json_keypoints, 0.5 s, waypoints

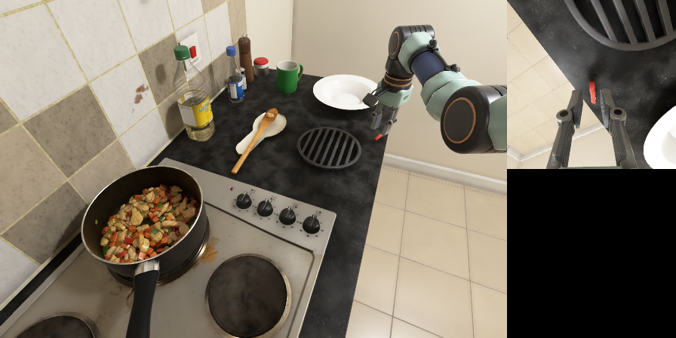R 227 -517 44, 0 1 -100, 87 -49 -1, 24. Base. Camera 265 191 537, 34 -61 -72, -90 -43 -6
{"arm": {"points": [227.3, -518.2, 164.0, 207.9, -506.1, 44.2, 246.3, -527.5, 43.9]}, "base": [0.0, 0.0, 0.000]}

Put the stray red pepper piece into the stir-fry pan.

{"arm": {"points": [221.4, -527.2, 158.0, 201.9, -516.5, 38.1, 240.6, -537.4, 38.0]}, "base": [-0.1, 0.1, 0.000]}
